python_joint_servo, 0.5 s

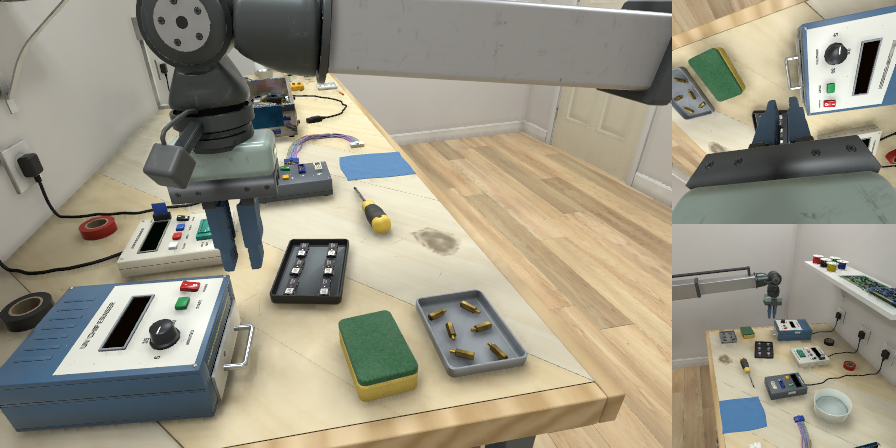R joints -42 98 258 261 0 -98 92, 799 676 139, 0 0 -100, 76 65 0, 16. Camera 498 894 365, 55 -68 -49, -80 -60 -7
arm.servo_j([-0.735, 1.705, 0.258, 0.261, -0.005, -1.706, 1.603])
arm.gripper.move(0.016)

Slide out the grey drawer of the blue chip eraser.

arm.servo_j([-0.748, 1.677, 0.262, 0.265, -0.002, -1.673, 1.642])
